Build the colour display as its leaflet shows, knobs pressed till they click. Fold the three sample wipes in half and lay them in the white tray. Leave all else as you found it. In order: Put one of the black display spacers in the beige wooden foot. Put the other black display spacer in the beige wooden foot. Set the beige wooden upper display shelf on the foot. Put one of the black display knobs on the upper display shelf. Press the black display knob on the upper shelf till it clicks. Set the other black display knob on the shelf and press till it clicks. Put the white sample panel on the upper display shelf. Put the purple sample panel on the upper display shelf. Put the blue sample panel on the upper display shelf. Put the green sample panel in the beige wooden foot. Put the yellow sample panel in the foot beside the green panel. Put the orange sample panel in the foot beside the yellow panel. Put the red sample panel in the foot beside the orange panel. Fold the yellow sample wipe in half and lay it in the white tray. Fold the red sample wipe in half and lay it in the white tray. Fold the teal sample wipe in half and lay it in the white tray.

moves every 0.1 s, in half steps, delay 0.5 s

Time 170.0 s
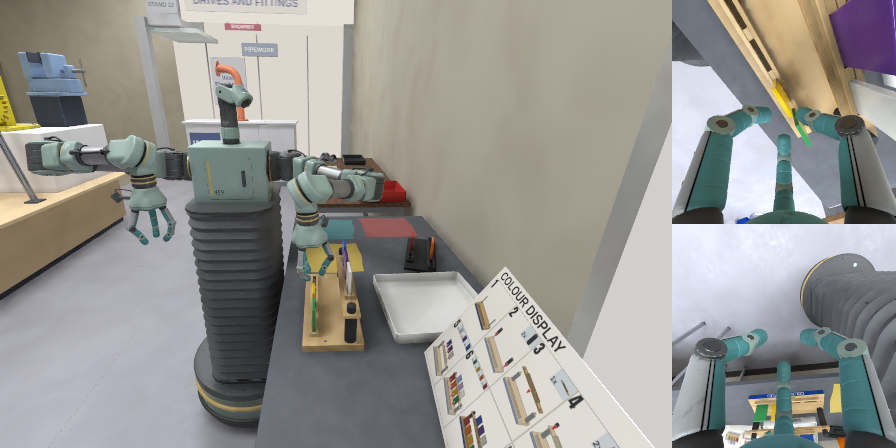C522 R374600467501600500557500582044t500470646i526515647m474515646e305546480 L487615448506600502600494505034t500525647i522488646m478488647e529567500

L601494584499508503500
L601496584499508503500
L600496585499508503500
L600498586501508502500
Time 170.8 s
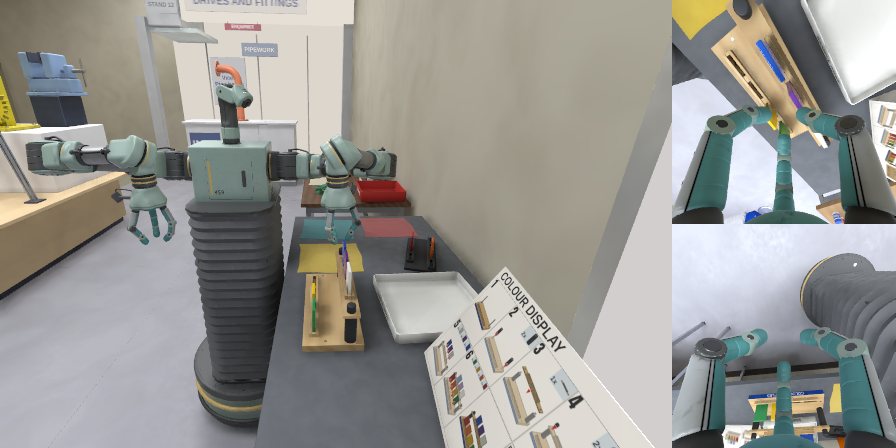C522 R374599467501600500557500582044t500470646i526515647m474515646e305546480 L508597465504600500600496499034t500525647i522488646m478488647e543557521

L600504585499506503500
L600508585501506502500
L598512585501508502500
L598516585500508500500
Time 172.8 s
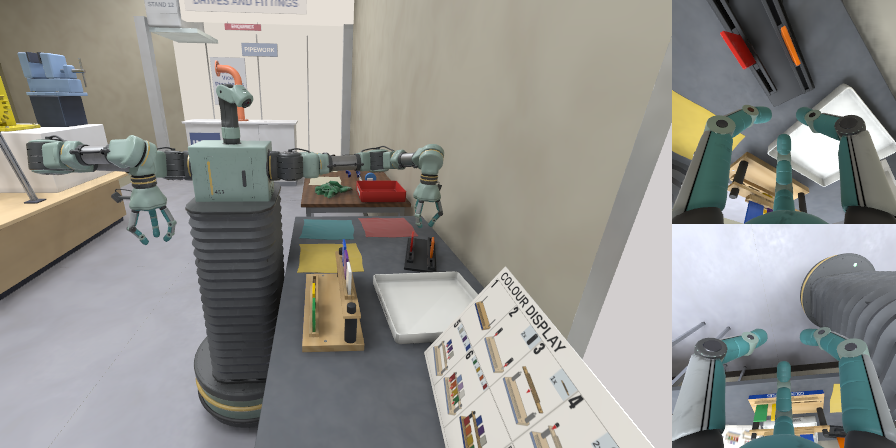C522 R374599467501600500557500582044t500470646i526515647m474515646e305546480 L588612530500600499597500477034t500525647i522488646m478488647e549565588

L500534504
hold
L496504502
hold
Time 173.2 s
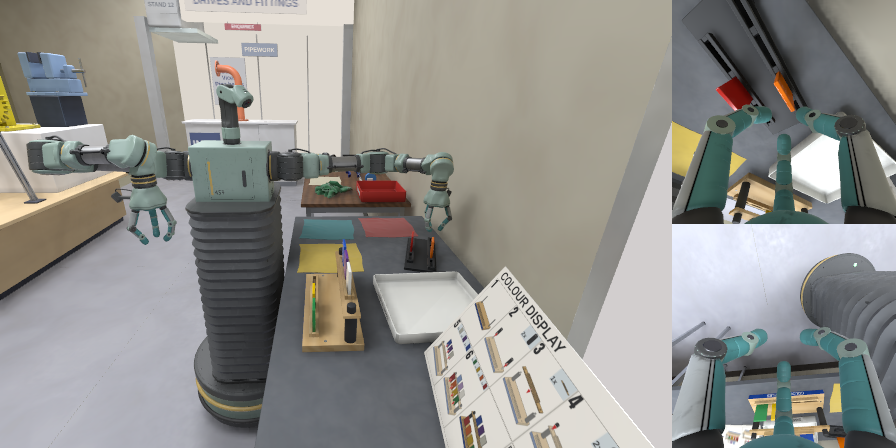C522 R374599467501600500557500582044t500470646i526515647m474515646e305546480 L600621539500600500596500474034t500525647i522488647m478488647e549568588

hold
hold
L499502503
L497508503
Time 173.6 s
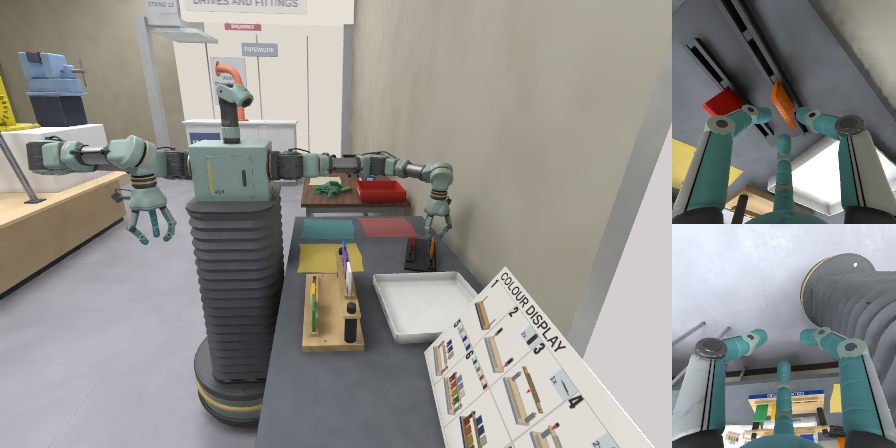C522 R374600466501600500557500582044t500470646i526515647m474515646e305546480 L601628540500600500596500474034t500525647i522488647m478488647e548570588

L497518503
L496524502
L496528502
L496528502
L499524503
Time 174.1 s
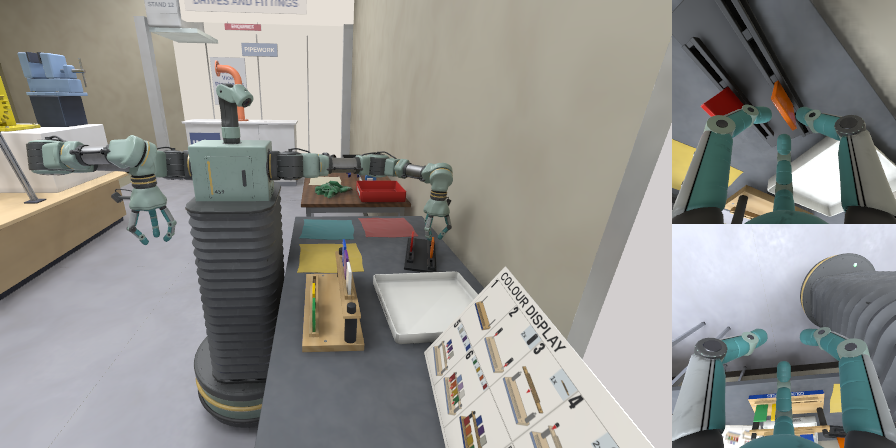C522 R374600467501600500557500582044t500470646i526515647m474515646e305546480 L601629540500600500596500474034t500525647i522488647m478488647e548570588

L499518503
hold
hold
hold
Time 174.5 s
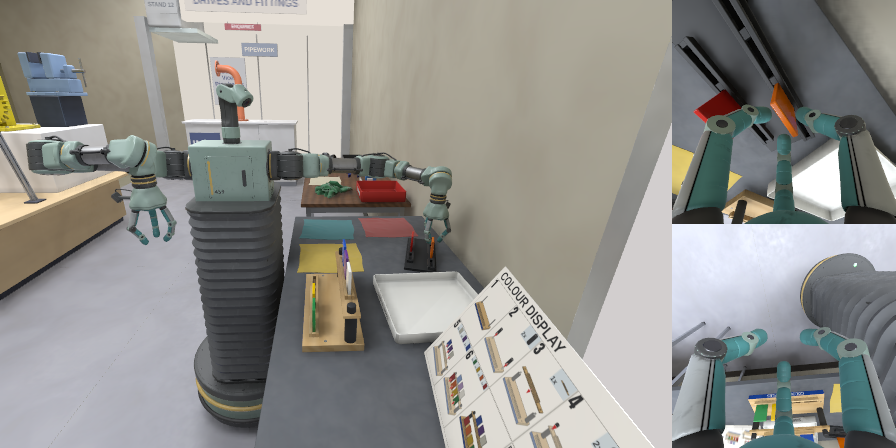C522 R374599467501600500557500582044t500470646i526515647m474515646e305546480 L601633540500600500596500474034t500525647i522488647m478488647e548571588

hold
Lt500496500i496502500m504502500
Lt500488500i490506500m511506500
Lt500488500i490506500m511506500
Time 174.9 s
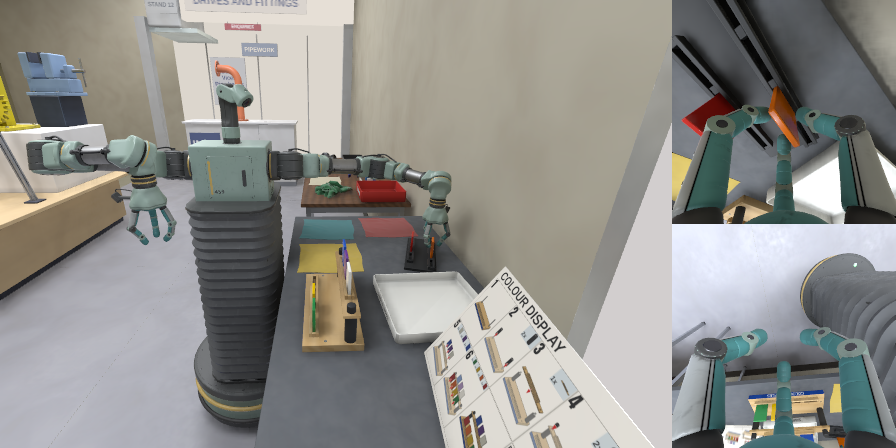C522 R374599467501600500557500582044t500470646i526515647m474515646e305546480 L601637540500600500596500474034t500525647i522488647m478488647e548572588

Lt500496499i497502499m503502499
Lt500495498i493504497m507504497
Lt500491496i489506494m511507494
Lt500488494i485508492m515509491
Li489508493m511508493
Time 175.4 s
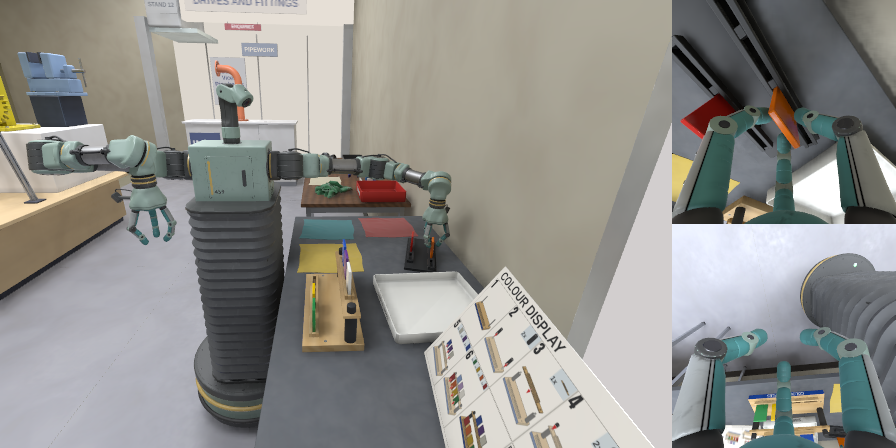C522 R374599467501600500557500582044t500470646i526515647m474515646e305546480 L601637540500600500596500474020t500517647i516491647m484491647e548572588

Lt500488494i493508496
Lt500488494i494508496m507508495
Lm507509495
hold
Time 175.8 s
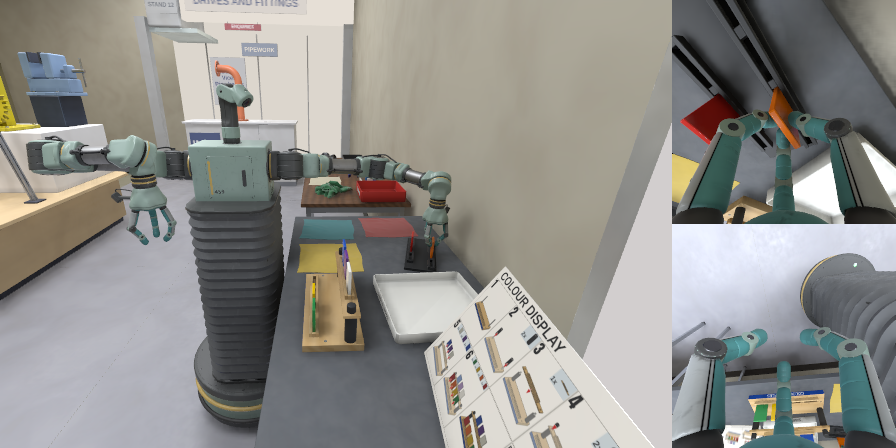C522 R374599467501600500557500582044t500470646i526515647m474515646e305546480 L601637540500600500596500474009t500514646i510493645m490493646e548572588

Li495509495
hold
Li495509495m506510495
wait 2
L496490502i496509496m505510495
L496480502
L496470502e501500497
L496458502
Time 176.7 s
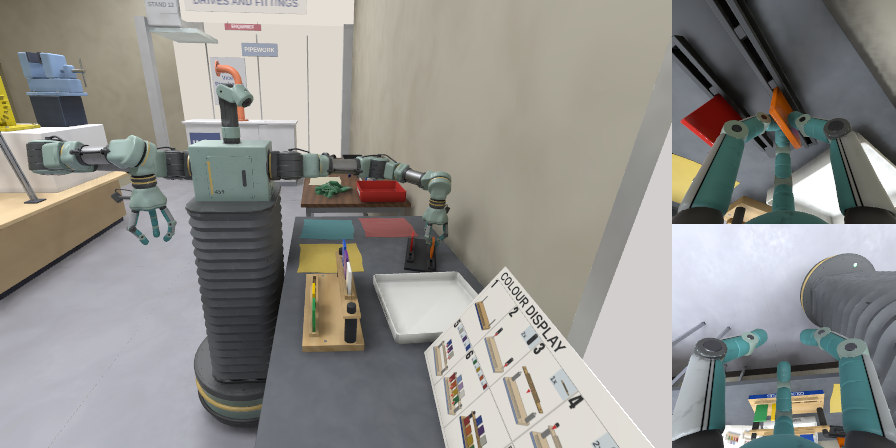C522 R374599467501600500557500582044t500470646i526515647m474515646e305546480 L601637540500600500596500474005t500513646i507495644m493495645e548572588

L498428501
L496400502t500487493i497510496m504510495
L496378500
L487372495
L465382481500496500500e501464493
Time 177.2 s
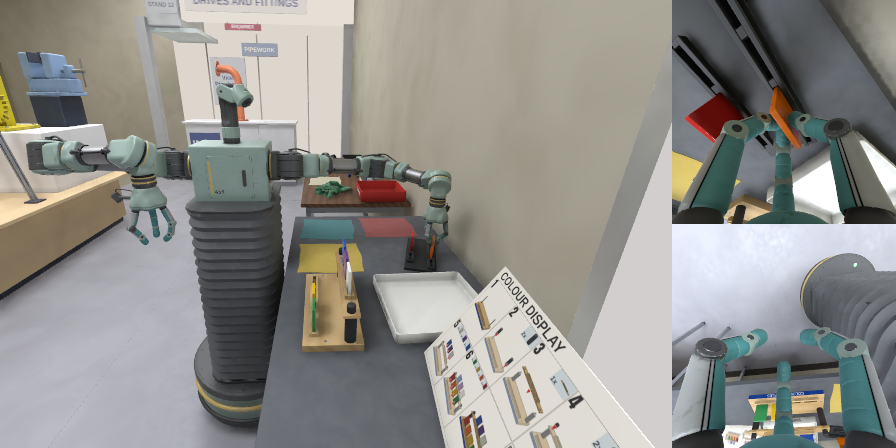C522 R374599467501600500557500582044t500470646i526515647m474515646e305546480 L601635541500600500596500474005t500514646i507495644m493495645e548572588

L441400465500494500500t500486493i498509497m503510496
L418424449500492500500
L403442441500490500500e499482498
L394454436500490500500e502484490
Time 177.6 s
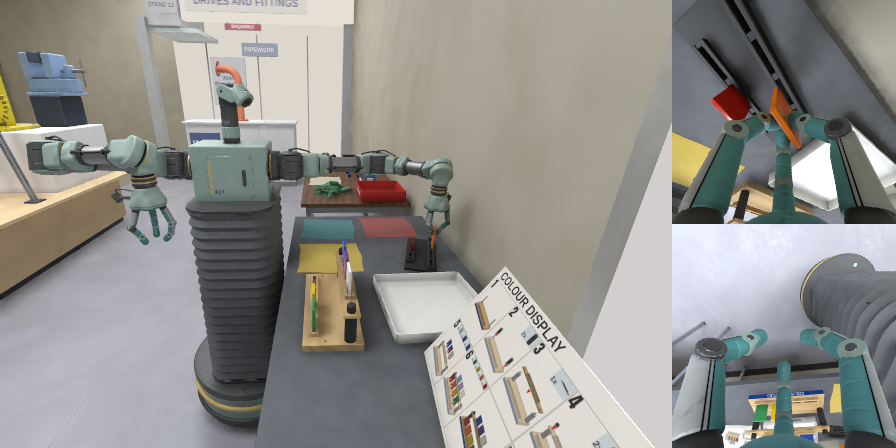C522 R374599467501600500557500582044t500470646i526515647m474515646e305546480 L600619540500600500596500474005t500514646i507495644m493495644e548565588

L390460436500490500500e502478486
L390464436500490500500e506486475
L390464436501490502500e509486465
L389464434501490502500e511488456
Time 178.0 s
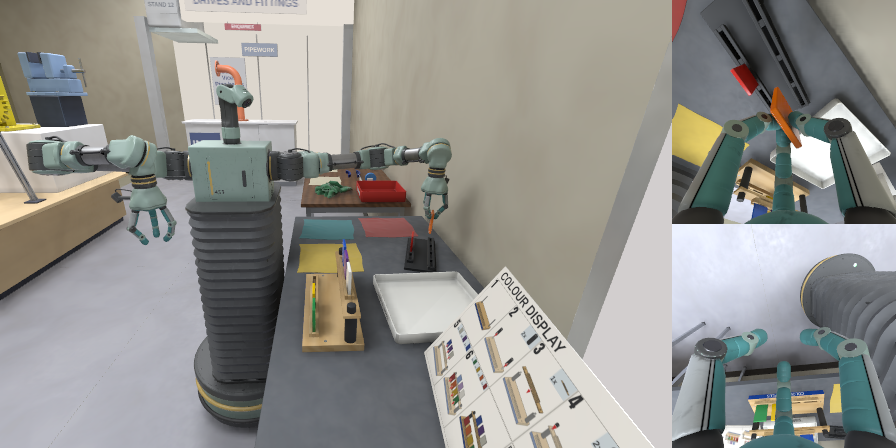C522 R374600467501600500557500582044t500470646i526515647m474515646e305546480 L593606536501600500597499476005t500514646i507495644m493495644e548562588

L389464434501490502500e514498443
L389464434498490501500
L391462433498490501500
L391464433498488501500
